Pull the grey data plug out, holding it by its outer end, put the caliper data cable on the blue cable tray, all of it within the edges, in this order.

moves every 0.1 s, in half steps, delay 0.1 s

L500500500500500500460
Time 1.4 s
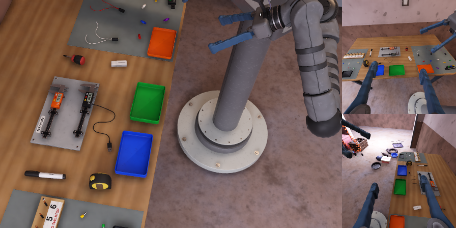C559 R510746499491553416402481498124e480759611 L549737456420558515529516594124e630762399

L494504500500500500460
L484512498500500500460
L468528495501498499500
L448546495503498500460
L425568491503496500460
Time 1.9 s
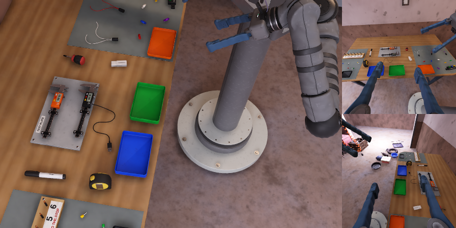C559 R510746499491553416402481498124e480759611 L546739455420558514529516594084e629764399

L405586491506496500460
L393598489506494500460e464578529
L386604490506494500500
L384606489504494502460
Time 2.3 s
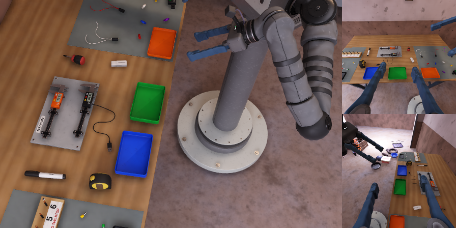C559 R510746499491553416402481498124e479759611 L531753454420558515527513596066e625774402

L386608490504494502476
L384610492504494502500
L386612493506494500500
L386612493506492500500e453572556
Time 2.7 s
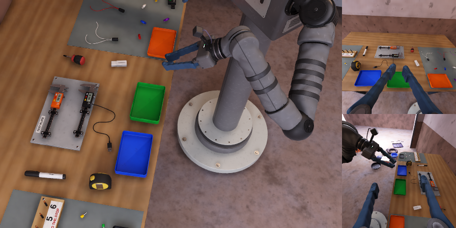C559 R510746499491553416402481498124e479759611 L511771452420558514524510597020e618787409

L387612495506492500500e452570560
L388614496506492500500e450566564
L388614496506494500500e450558564
L390616495504494502500e450552567
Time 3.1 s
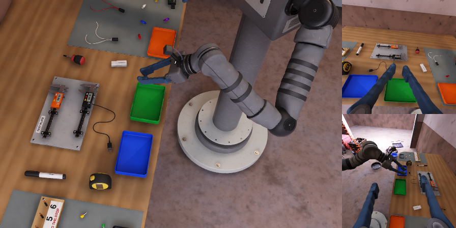C559 R510746499491554416402481498124e479759611 L491791451420558514521505598020e610799419

L391616496504494502500e447548570
L394618496504492502500
L398616495503494500500
L407608495503494500500
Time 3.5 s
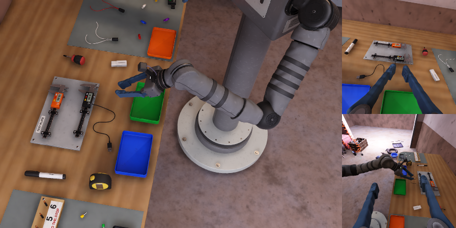C559 R510746499491554416402481498124e479759611 L472811451419558513518502598020e600807430

L421594495503496500500
L442572497
L460548496501496501500
L477526497
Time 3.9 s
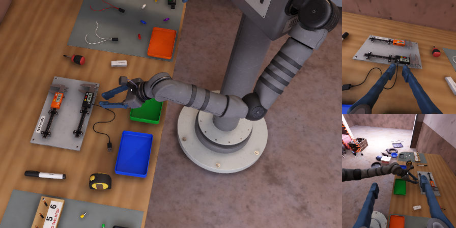C559 R510746499491554416402481498124e479759611 L458828450419558513516500599020e592809440

hold
hold
hold
L499502501
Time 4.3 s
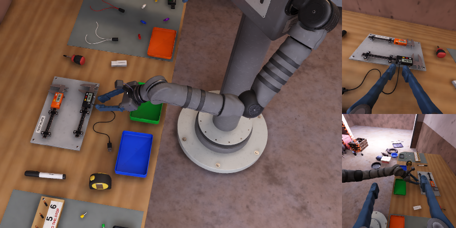C559 R510746499491553416402481498124e479759611 L455831450419557512514500599020e590810442

L496510501
L490522501
L482528501500502500500
L474528502
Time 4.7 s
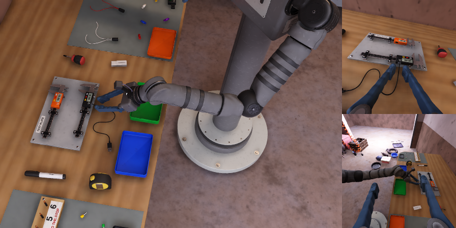C559 R510746499491553416402481498124e480759611 L454833450419557512514500599020e590810443

L474520502
L479510504
L482504501
L484500501
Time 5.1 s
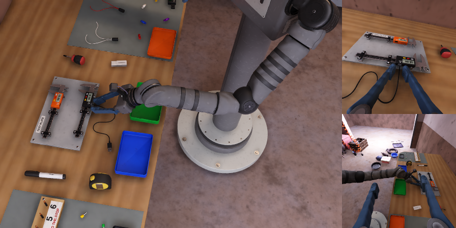C559 R510746499491553416402481498124e480759611 L450836451419557513515500599020e586809445

hold
hold
L493500501500500500494
hold
hold
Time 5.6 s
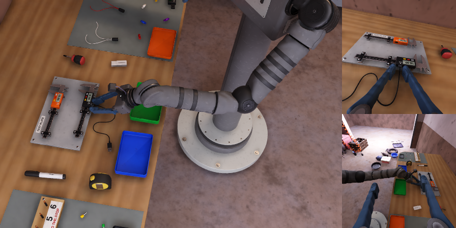C559 R511746499491553416402481498124e479759611 L449836450419557513516500599020e585808445

hold
hold
hold
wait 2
L492500500500498500497
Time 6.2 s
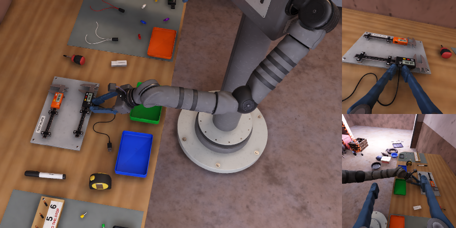C559 R511746499491553416402481498124e480759611 L449836450419557514516500599014e585808445

L493500501
L493500501500498500493
L493500501499500501493
L493500498499500501491
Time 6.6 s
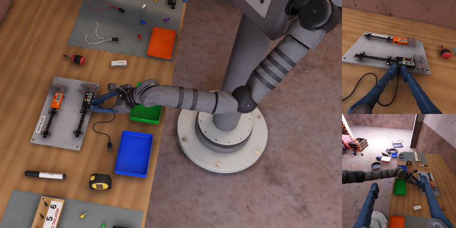C559 R511746499491553416402481498124e480759611 L449837451419558513515500599009e585808445

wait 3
L499500499
L501500499
L506500497
L509500497
L510500499
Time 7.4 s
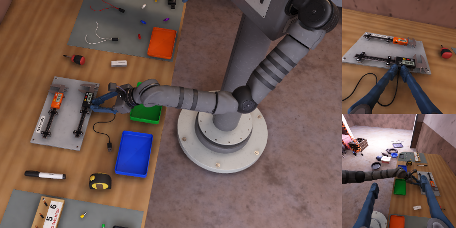C559 R510746499491553416402481498124e480759611 L449837451419557513516500599008e585809445

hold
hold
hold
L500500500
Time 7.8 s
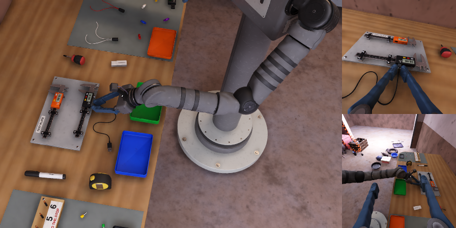C559 R510746499491553416402481498124e479759611 L451837451419557513516500599008e586809445

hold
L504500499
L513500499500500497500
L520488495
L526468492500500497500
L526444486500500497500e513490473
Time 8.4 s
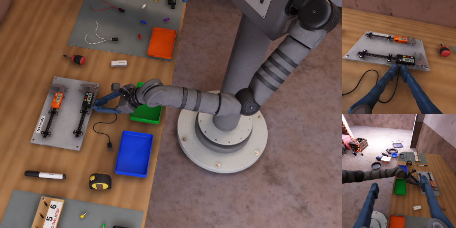C559 R510746499491553416402481498124e480759611 L453836450420558512515500599009e588809444

L526422481
L525406465500504497500
L525396443500508497500
L526392423500512497500
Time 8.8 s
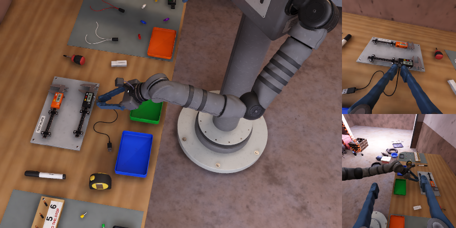C559 R510746499491553416402481498124e480759611 L457822446420559513516500599009e590807438

L525392407500514497500
L522394399500514497500
L519394393500514497500e491416445
L517392396500514497500
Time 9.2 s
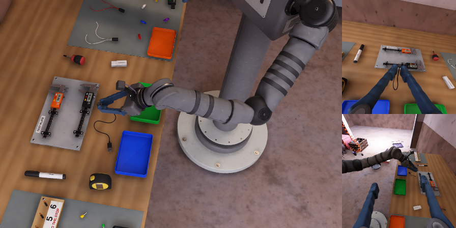C559 R510746499491553416402481498124e480759611 L461804430422560519524500597008e590794426

L513386404500514497500
L512378420499512499500
L510370438499508499500
L507368458499506499500
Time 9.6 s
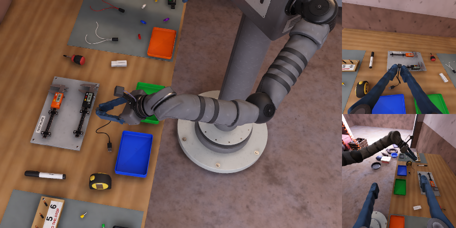C559 R510746499491553416402481498124e480759611 L464783414425561525532500595008e588777418

L506366472
L510370476e482414493
L523378475
L536392468
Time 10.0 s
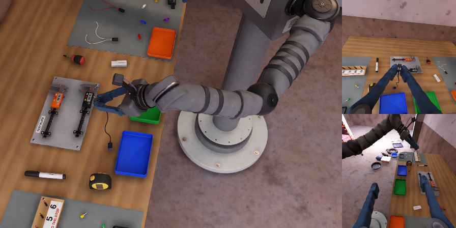C559 R510746499491553416402481498124e479759611 L465761408426562526533500594008e584760415

L546404461
L550422457
L552444456
L553470455
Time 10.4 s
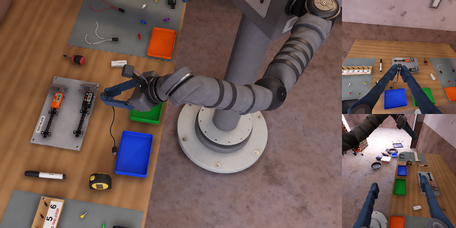C559 R510746499491553416402481498124e480759611 L473744402426562526533500594008e586749412

L553496455
L552524456
L552550456
L550574457
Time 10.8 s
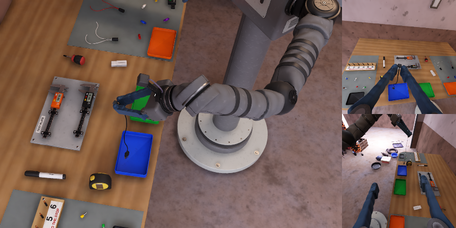C559 R510746499491553416402481498124e480759611 L482744394426562526533500594008e593748408

L548590460e550568483
L543596481
L538590516500500497500
L531582547499500496500
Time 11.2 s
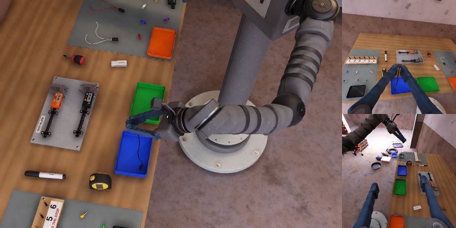C559 R510746499491553416402481498124e480759611 L490759388426562526533500594008e602759405

L523576567500500494500
L515574574500502494500
L510574577500502494500
L505578572499502496500e519560515
